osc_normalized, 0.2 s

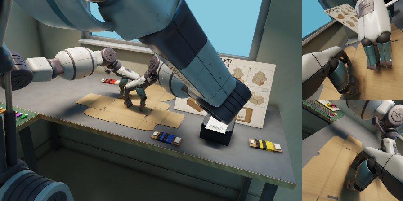R 631 -35 23, 0 -1 -100, 22 98 -1, 50, tips 22 20 153, 29 90 154, 6 92 154. L 752 21 17, 6 -10 -99, -48 87 -11, 27, tips 24 -25 133, 25 -91 135, 8 -54 93. Base. Camera -349 -413 575, 86 26 -44, 31 -95 5

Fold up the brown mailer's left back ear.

[0.000, 0.000, 0.000, 0.000, 0.000, 0.000, 0.41, 0.000, 0.000, 0.000, 0.000, 0.000, 0.000, 0.000, 0.000, 0.000, 0.008, 0.045, 0.074, 0.000, 0.000, 0.000, 0.55, 0.000, 0.000, 0.000, 0.000, 0.000, 0.000, 0.000, 0.000, 0.000, 0.000, 0.000, 0.000]
